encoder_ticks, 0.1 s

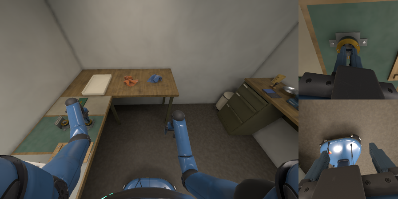R joints -6 7 108 0 -115 6, 462 -173 62, 0 0 -100, 0 -100 0, 94. L joints 34 39 60 0 -99 -135, 557 536 67, 0 0 -100, -98 19 0, 13. Torso joints 736. Base. Camera 110 1 803, 69 1 -72, 1 -100 0
1976,2127,3277,2048,740,2120,94,2433,2489,2727,2046,927,513,13,736,0,0,2048

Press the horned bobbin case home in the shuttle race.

1976,2127,3277,2048,740,2120,94,2433,2488,2730,2046,926,513,13,736,0,0,2048
